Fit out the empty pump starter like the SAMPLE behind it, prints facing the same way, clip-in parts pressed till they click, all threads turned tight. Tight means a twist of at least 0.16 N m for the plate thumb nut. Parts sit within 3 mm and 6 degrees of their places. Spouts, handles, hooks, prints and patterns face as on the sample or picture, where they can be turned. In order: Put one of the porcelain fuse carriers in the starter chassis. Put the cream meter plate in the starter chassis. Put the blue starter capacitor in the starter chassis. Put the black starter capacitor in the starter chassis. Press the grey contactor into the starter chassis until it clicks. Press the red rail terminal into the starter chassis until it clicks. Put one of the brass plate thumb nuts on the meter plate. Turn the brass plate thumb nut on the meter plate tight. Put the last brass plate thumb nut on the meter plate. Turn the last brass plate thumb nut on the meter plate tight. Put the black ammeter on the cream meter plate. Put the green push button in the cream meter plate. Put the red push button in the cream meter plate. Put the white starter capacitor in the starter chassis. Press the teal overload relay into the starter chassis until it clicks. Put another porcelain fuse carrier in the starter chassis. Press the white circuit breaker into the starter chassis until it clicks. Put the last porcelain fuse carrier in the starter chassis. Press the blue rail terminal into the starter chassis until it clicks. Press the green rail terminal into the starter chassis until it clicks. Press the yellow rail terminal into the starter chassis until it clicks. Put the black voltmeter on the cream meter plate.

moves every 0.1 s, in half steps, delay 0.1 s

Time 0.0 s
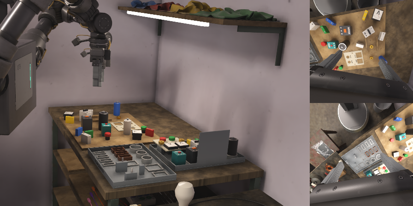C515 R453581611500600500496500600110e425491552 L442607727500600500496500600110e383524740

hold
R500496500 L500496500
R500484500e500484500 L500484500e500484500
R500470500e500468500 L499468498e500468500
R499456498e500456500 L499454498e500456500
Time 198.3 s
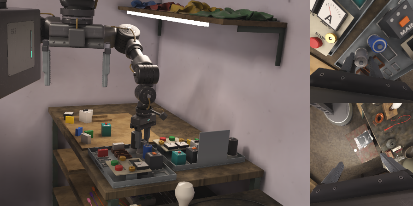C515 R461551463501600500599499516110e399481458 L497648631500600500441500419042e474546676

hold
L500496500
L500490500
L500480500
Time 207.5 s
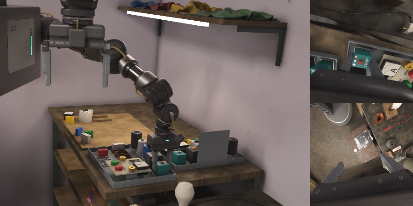C515 R461552463501600500599500517110e399481457 L517652588500600500409500459045e467557618

L498500501
L501500502498502501500
L500498503
L498496501
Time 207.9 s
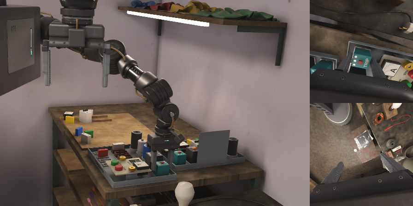C515 R461552462501600500599499516110e399480457 L517652587500600500409500459053e466557617

L498490501
L499480498
L500456503
L497434512500498500500
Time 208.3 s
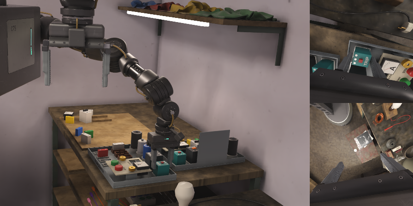C515 R461551463501600500599499517110e399480457 L517651588500600500409500459053e468555619

L492424536500492500500
L483430560500488500500
L476454588500484500500
L472476612501480502500
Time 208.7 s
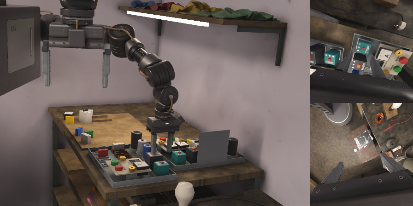C515 R461552462501600500599499516110e399480457 L515638592500600500410500456053e474542633

L468492624500478503500
L465498627500476503500
L464500628500476500500
L465502627500476500500
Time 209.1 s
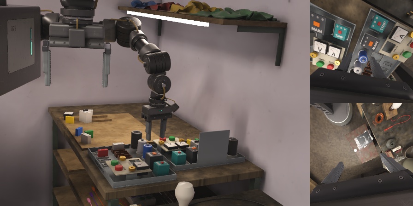C515 R461552463500600500599500517110e399480457 L509633617500600500418500442053e476537662

L467500625500478500500e473490623
L467500625501478502500e467488615
L466500624501476502500e459494609
L465506627501476502500e452500609
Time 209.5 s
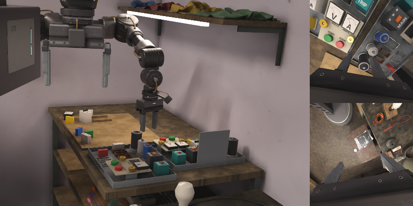C515 R461551463501600500599499516110e399480457 L502633643501600500429500430053e471535687

L467518625500478500500e448506600
L467532623500478500500
L471548605500480500500
L477554585501484502500
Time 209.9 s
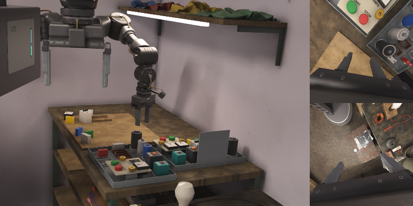C515 R461551463501600500599499516110e399481457 L495637669500600500441500419053e461536708

L485544554501490502500
L494524525500496500500
L499510508
hold
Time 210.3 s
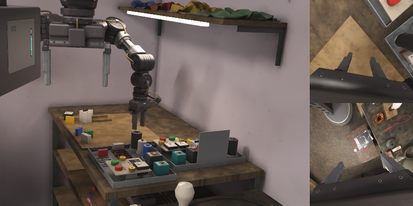C515 R461551463501600500599499516110e399481457 L491645681500600500448500415053e455541716

hold
hold
hold
hold
hold
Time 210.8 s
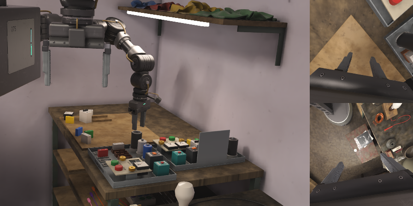C515 R461552463501600500599499517110e399481457 L491646681500600500448500415053e455542716

L499500498
L499500498
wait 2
B500500504
B500500515
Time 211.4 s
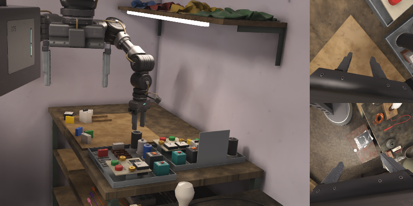C515 R461552463501600500599499517110e399481457 L491646681500600500448500415053e455542716

L500500500 B500500532
R501498504 L500500503500498500500 B500500549
R503498508 L499502506 B500500561
R503498508 L498502507 B500500569
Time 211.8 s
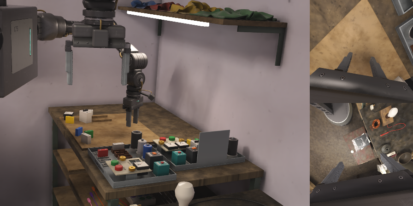C515 R474552474501600500596499527110e410481461 L481645694500600500458500409053e445542723

B500500571
B500500569
B500500562
B500500553
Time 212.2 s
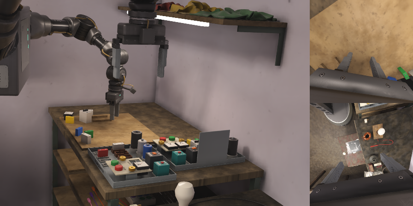C515 R496551501500600500589500546110e436481475 L458646718500600500477500403053e416542738

B500500537
L503500498 B500500521
R499500496
R498502491 L504498495
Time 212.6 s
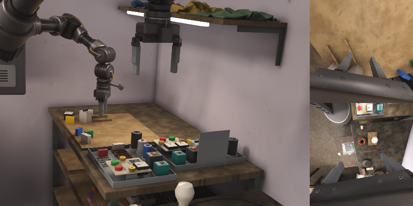C515 R504551515501600500584500554110e450480485 L445646727500600500487500401053e398542744

R498502494
R499500498
hold
hold
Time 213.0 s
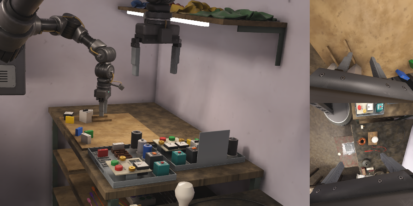C515 R504552513501600500584499554110e449481484 L446645726500600500486500401053e399542744

hold
hold
hold
L495494504500498500483
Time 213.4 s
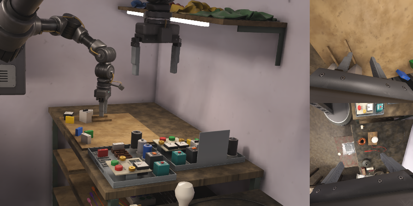C515 R504551514501600500584499554110e449481484 L446646726500600500486500401053e399542744

L488488514
L472480536500492500500
L453476558500488500500
L434482578500482500500
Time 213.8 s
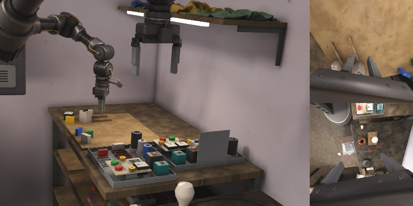C515 R504552514500600500584500554110e449481484 L442643731500600500490500400036e395540746

L422494589500480500500
L427504585500480500500
L440510573500484500500
L462510546500488500500
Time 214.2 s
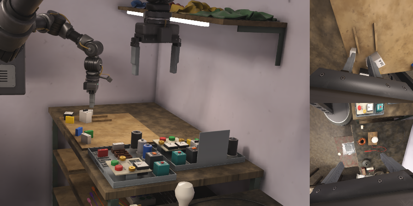C515 R504551514501600500584499554110e449481484 L428642748500600500503500400036e378540752

L481508524
L495504506
hold
L500500500
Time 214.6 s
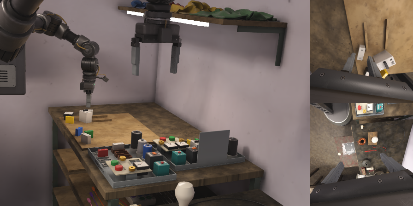C515 R504552514501600500584499554110e449481484 L424643752500600500507500400036e373541753

hold
hold
hold
L499504498500498500500
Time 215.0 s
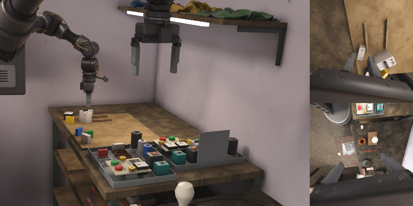C515 R504551514501600500584499554110e449481484 L424643753500600500507500400036e373541753

L499512498
L498526501
L498536501
L500536500
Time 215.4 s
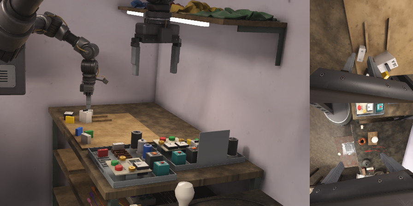C515 R504552514501600500584499554110e449481484 L424647753500600500508500400036e374542753

L500530500
L500520500
L500510500502500499472
hold
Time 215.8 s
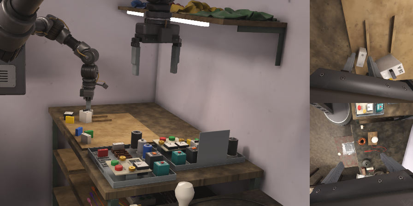C515 R504552514501600500584499554110e449481484 L424652753500600500508500400036e375545752

L500500500500500500500
hold
hold
L500494500
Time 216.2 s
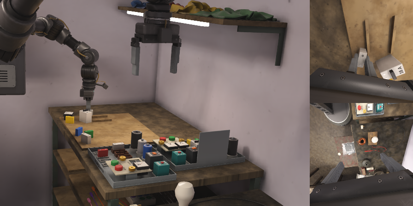C515 R504551514501600500584499554110e449481484 L424653753500600500508500400019e376545752

L499482498
L500458497
L504436492
L511424472500498500500
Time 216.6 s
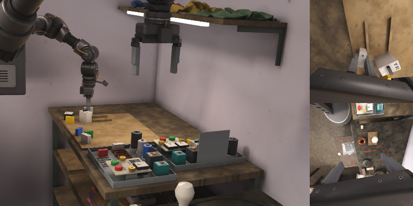C515 R504552514501600500584500554110e449481484 L424649753500600500508500400019e374543753

L520428450500496500500
L534448422500494500500
L542472400498492501500
L550490387498492501500
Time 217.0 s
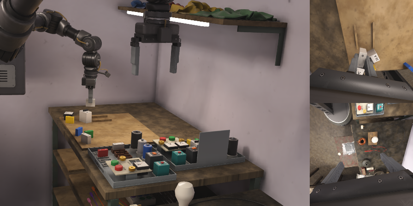C515 R504551514501600500584499554110e449481484 L429635741501600500511500401019e374538753

L552498386498492501500
L551500381500492500500
L548500384500492500500e595500460
L548500384500492500500
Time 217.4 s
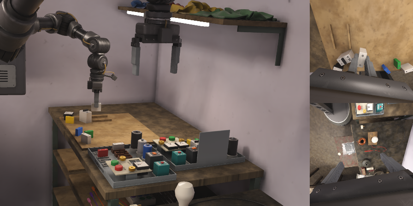C515 R504552514501600500584500554110e449481484 L439634717500600501517500401019e391539748

L549498383500492500500
L549500383500492500500
L550500384498492501500
L550500384497492500500
